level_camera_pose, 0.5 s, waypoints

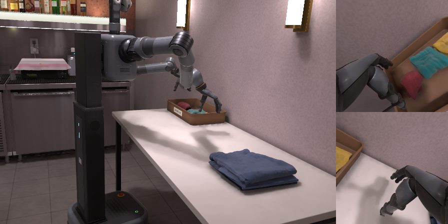R 258 422 1722, -1 100 0, 100 1 8, 86, tips 16 -4 124, 28 98 125, 6 97 125, -17 97 121. L 124 399 2236, -1 100 1, -94 0 -34, 96, tips 17 13 122, 29 -104 124, 6 -107 125, -18 -107 121. Base. Camera 1367, 1 25 97, 100 -4 0
R565605681499600500600501508086t500500500i500500500m500500500r500500500 L531600809499600501406500466096t500500500i500500500m500500500r500500500 B500500500

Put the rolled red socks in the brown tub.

R562602681499600499599501513092t500497500i500503500m500504500r500504500 L523597807499600501406500466095i500498500 B500500499
